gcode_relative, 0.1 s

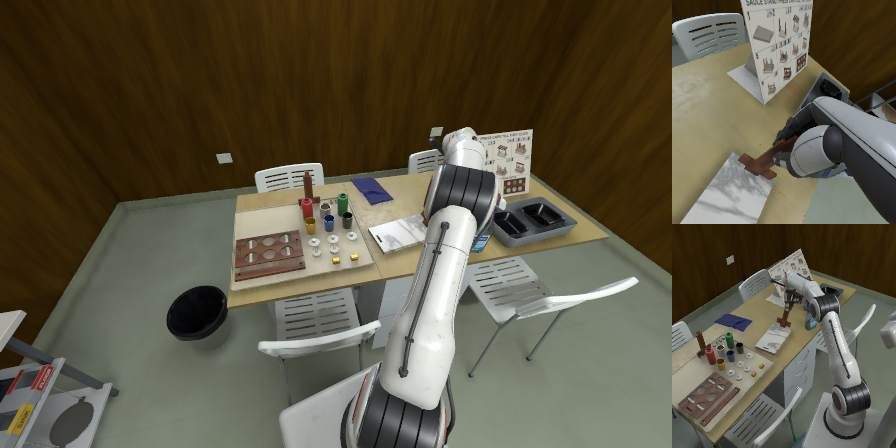R 578 -593 155, 11 18 -98, 1 -98 -18, 2, tips 22 55 177, 34 79 178, 10 78 178, -14 60 80, -31 60 73. Base. Head -24 43. Camera 17 120 794, 66 -29 -69, -40 -91 0

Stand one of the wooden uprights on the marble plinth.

G91 G1 X0.9 Y6.6 Z0.7 A-3.1 B1.2 C-0.6 S0.0
